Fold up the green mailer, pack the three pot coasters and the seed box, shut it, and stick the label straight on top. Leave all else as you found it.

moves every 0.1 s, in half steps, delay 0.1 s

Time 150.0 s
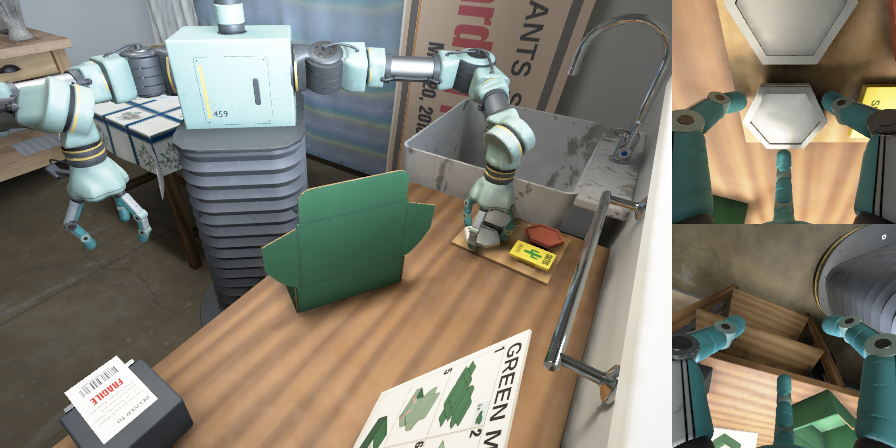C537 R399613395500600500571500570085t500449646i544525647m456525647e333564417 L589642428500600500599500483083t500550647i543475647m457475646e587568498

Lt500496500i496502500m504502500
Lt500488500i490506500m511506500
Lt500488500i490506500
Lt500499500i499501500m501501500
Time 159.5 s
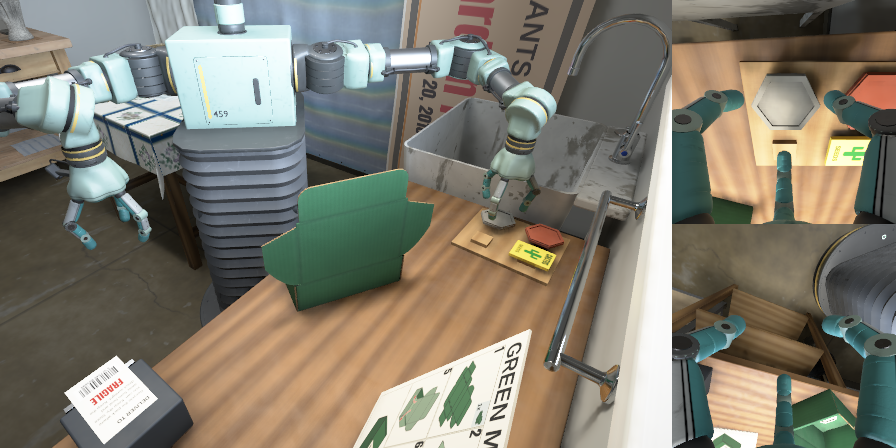C537 R399613395500600500571500570085t500449646i544525647m456525647e333564417 L605633446500600500599500483088t500552647i546474647m455474647e586563513

L501538501
L501542501i499500500m501500500
L499538501t500496500i494503500m506503500
L499534501t500499500i499500500m500500499
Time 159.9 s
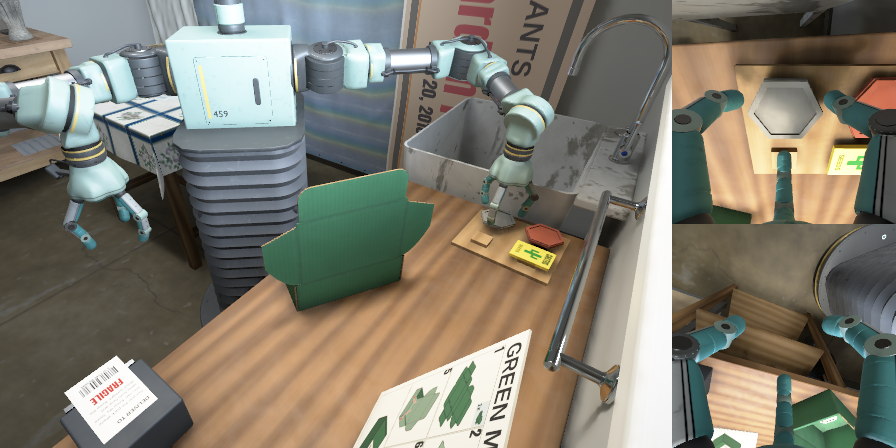C537 R399613395500600500571500570085t500449646i544525647m456525647e333564417 L605638446500600500599500483088t500552647i545474647m455474647e586563512

L497522503t500494499i493504499m506504499
L497512503t500501500i502499500m498499500
Li502499500
Lt500496500i496502500m504502500
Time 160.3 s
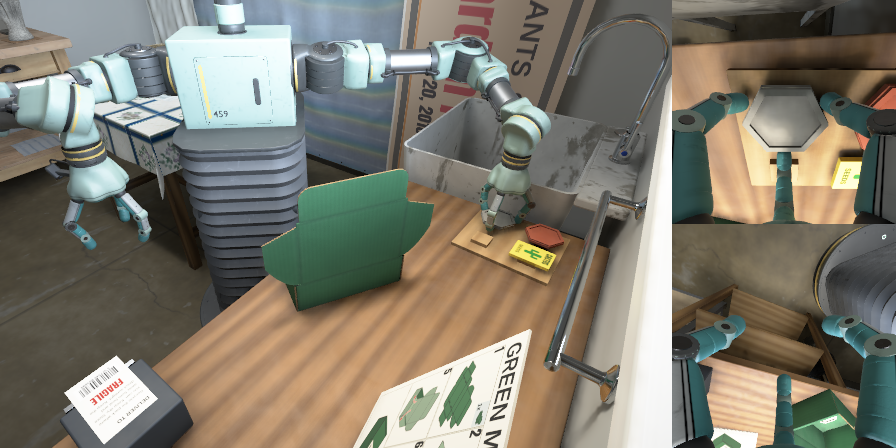C537 R399613395500600500571500570085t500449646i544525647m456525647e333564417 L605643446500600500599500483079t500548646i541476646m459476646e587564511

Lt500491500i493504500m507504500
Lt500496500i494503500m506503500
Lt500492499i489506498m511506498
Lt500488497i484510496m516509496
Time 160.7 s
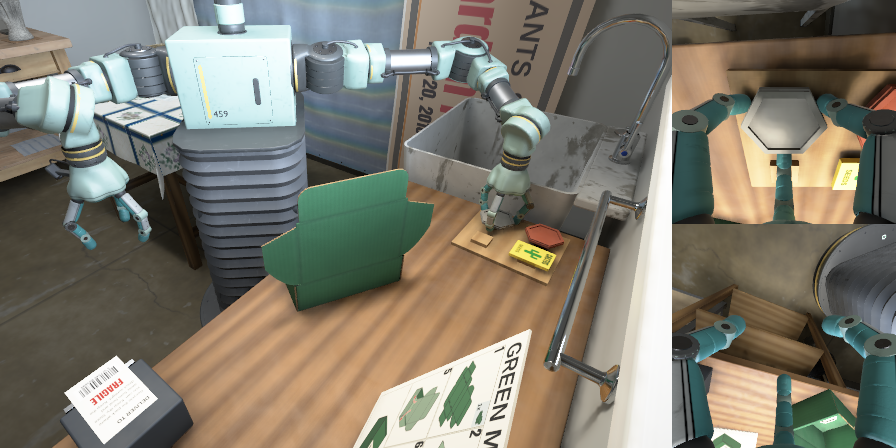C537 R399613395500600500571500570085t500449646i544525647m456525647e333564417 L605643446500600500599500483074t500545647i539477647m461478647e587564511

hold
Lt500488498
L499496501
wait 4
L499494501
L499482501
L499466501
L499450501
L497442503
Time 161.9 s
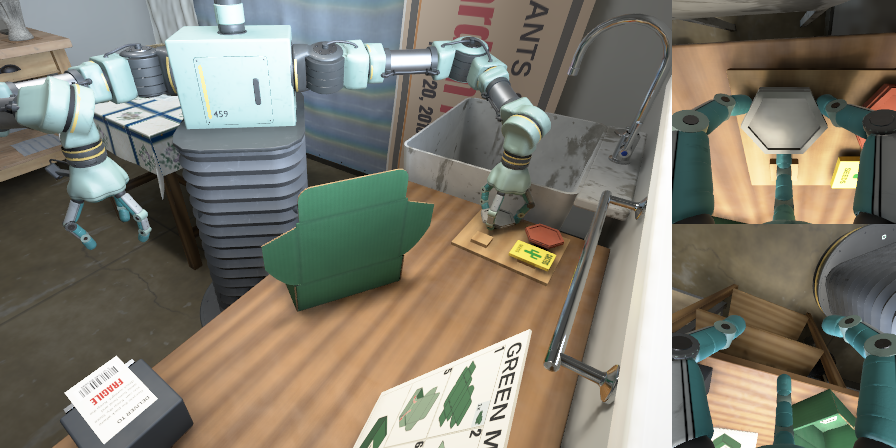C537 R399613395500600500571500570085t500449646i544525647m456525647e333564417 L605642446500600500599500483071t500544646i538478646m463479646e587564512

L497452503
hold
hold
L499492501
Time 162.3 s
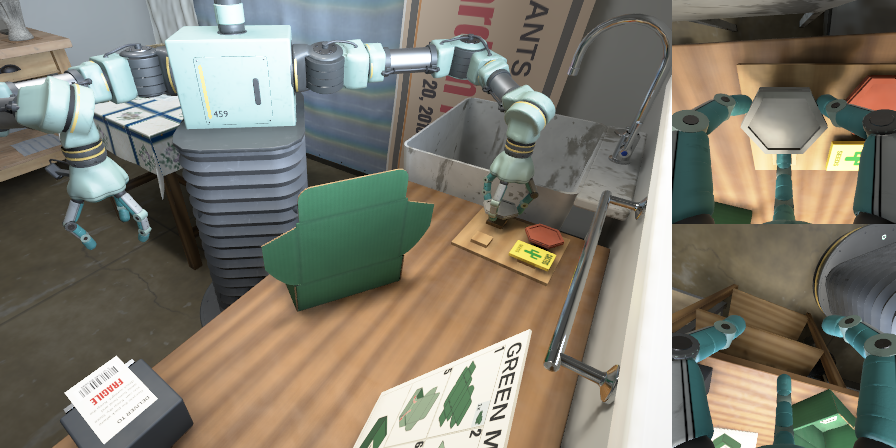C537 R399613395500600500571500570085t500449646i544525647m456525647e333564417 L605635446500600500599500483071t500544646i538478646m463479646e586563513

hold
hold
L486470499500504500500
L470446495500508500500
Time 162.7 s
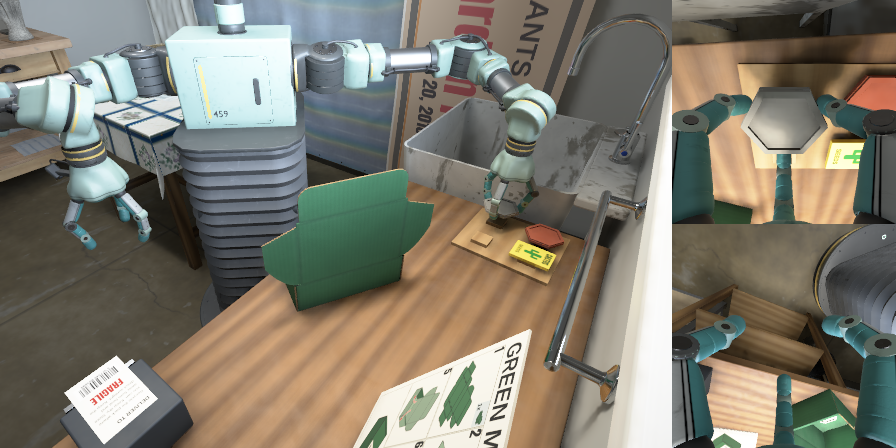C537 R399613395500600500571500570085t500449646i544525647m456525647e333564417 L605634446500600500599500483071t500544646i538478646m463479646e586563513

L441426486499514499500
L413424480500516500500
L378440471500520500500
L353460464500520500500
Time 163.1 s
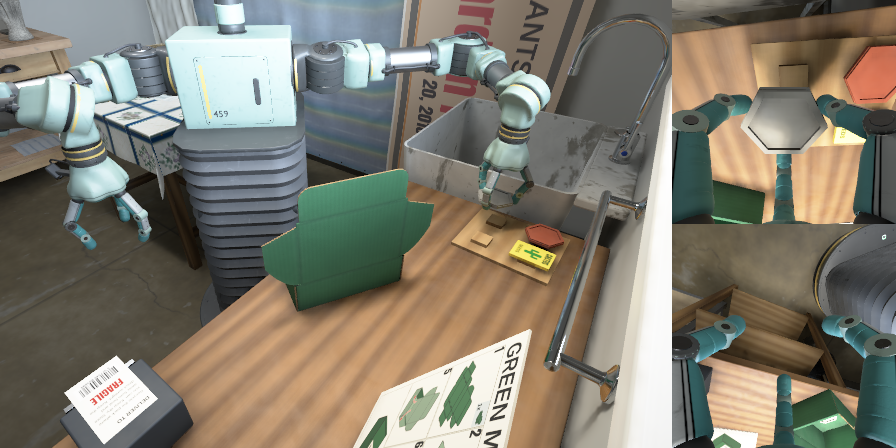C537 R399613395500600500571500570085t500449646i544525647m456525647e333564417 L597625444500600500597500477071t500544646i538478646m463479646e586562514

L335478459500522500500
L325486458499522501500
L323490456499522501500
L322492455499522501500
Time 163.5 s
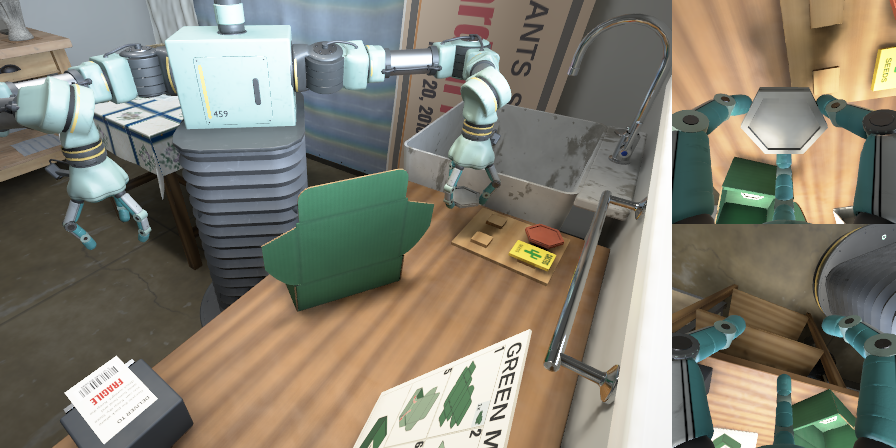C537 R399613395500600500571500570085t500449646i544525647m456525647e333564417 L573622438501600500594499466071t500544646i538478646m463479646e587562508

L325494449500522500500
L327496442501522501500e489530341
L330498431501522501500
L335498424500522500500
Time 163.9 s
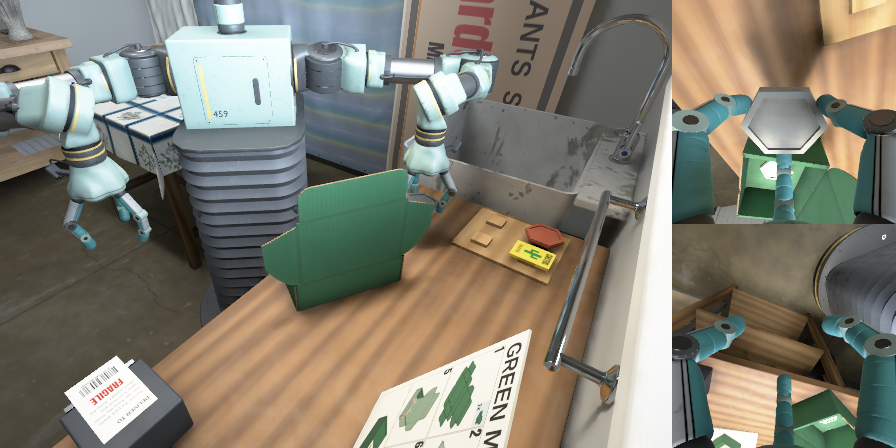C537 R399613395500600500571500570085t500449646i544525647m456525647e333564417 L547621430500600500590500456071t500544646i538478646m463479646e587567490

L338498416500522500500
L341500413499522501500
L346502413499522501500
L355506416499520501500
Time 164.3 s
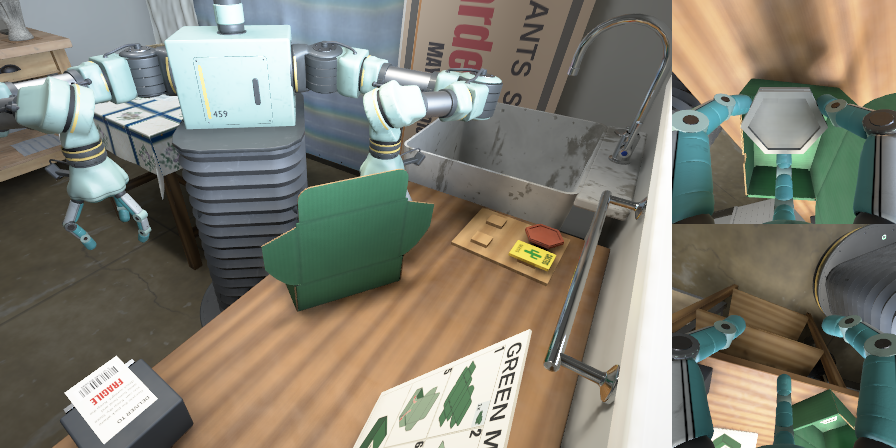C537 R399613395500600500571500570085t500449646i544525647m456525647e333564417 L523622417500600500584500446071t500544646i538478646m463479646e580571463

L378520430500516500500
L404542447500512500500
L439570466500508500500
L468590483
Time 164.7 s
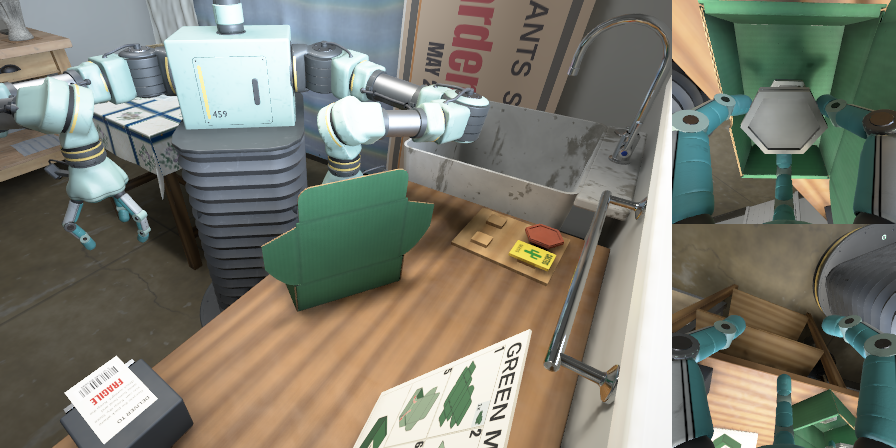C537 R399613395500600500571500570085t500449646i544525647m456525647e333564417 L505625406500600501579500439071t500544646i538478646m463479646e567574441

L487592495
L497582500
L499564501
L500548503t500491499i489508498m511507498
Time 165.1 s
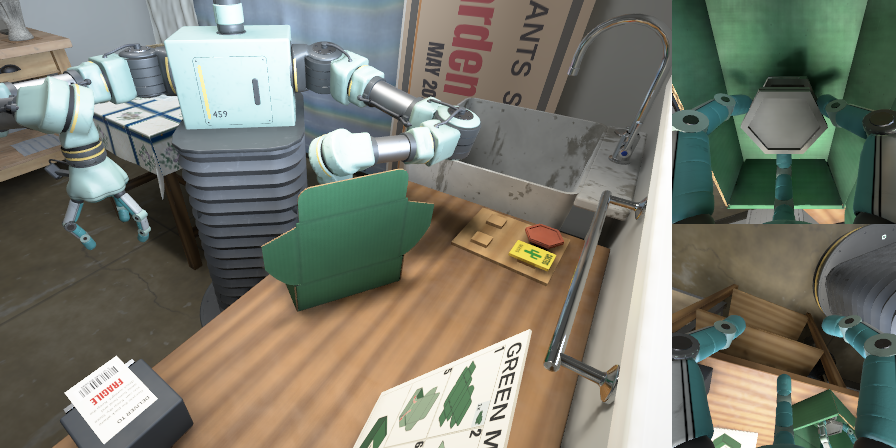C537 R399613395500600500571500570085t500449646i544525647m456525647e333564417 L503639404500600500579500438071t500544646i538478646m463479646e564582439

L499530501t500497500i496503500m504502500
L500516503t500501500i501499500m499500500
Lt500502500i502499500m498499500
Lt500503500i502498500m497498500
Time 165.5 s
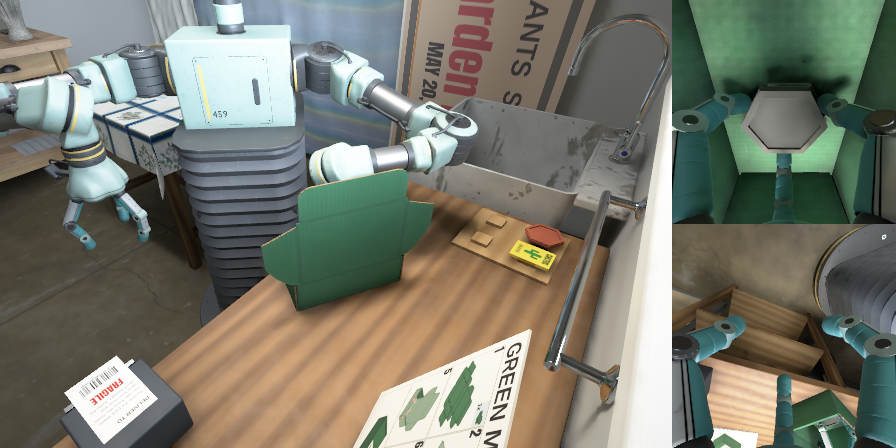C537 R399613395500600500571500570085t500449646i544525647m456525647e333564417 L503644404500600500578500438074t500546647i539478647m462478647e563586440

Lt500504500i503498500m497498500
Lt500505500i505497500m495497500
hold
hold
